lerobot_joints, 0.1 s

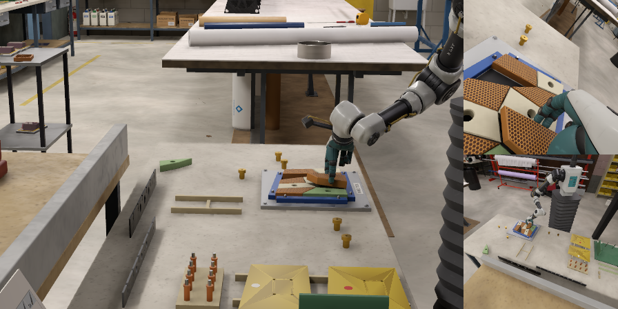R joints -29 40 108 7 -100 138, 183 -511 845, 6 -4 -100, -55 -83 0, 48, tips 15 13 125, 24 75 126, 6 77 125, -10 40 64, -21 39 58. Torso joints 455. Base. Camera 1420 1152 1473, -46 -84 -27, -88 48 1
{"j1.pos": -28.6, "j2.pos": 39.9, "j3.pos": 107.9, "j4.pos": 7.1, "j5.pos": -100.3, "j6.pos": 137.7, "grip.pos": 50, "thumb_x.pos": 14.8, "thumb_y.pos": 13.4, "thumb_z.pos": 124.7, "index_x.pos": 23.7, "index_y.pos": 75.2, "index_z.pos": 125.5, "middle_x.pos": 6.4, "middle_y.pos": 76.9, "middle_z.pos": 125.4, "ring_x.pos": -9.8, "ring_y.pos": 40.1, "ring_z.pos": 64.4, "little_x.pos": -21.3, "little_y.pos": 39.0, "little_z.pos": 58.4, "t1.pos": 454.9, "forward.pos": 0.0, "left.pos": 0.0, "turn_left.pos": 0.0}

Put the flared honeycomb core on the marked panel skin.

{"j1.pos": -27.8, "j2.pos": 37.7, "j3.pos": 105.7, "j4.pos": 4.8, "j5.pos": -98.5, "j6.pos": 136.5, "grip.pos": 47, "thumb_x.pos": 14.9, "thumb_y.pos": 15.5, "thumb_z.pos": 124.7, "index_x.pos": 23.7, "index_y.pos": 74.9, "index_z.pos": 125.5, "middle_x.pos": 6.1, "middle_y.pos": 75.0, "middle_z.pos": 124.8, "ring_x.pos": -9.9, "ring_y.pos": 40.2, "ring_z.pos": 64.9, "little_x.pos": -20.9, "little_y.pos": 39.1, "little_z.pos": 58.9, "t1.pos": 454.9, "forward.pos": 0.0, "left.pos": -0.1, "turn_left.pos": 0.0}
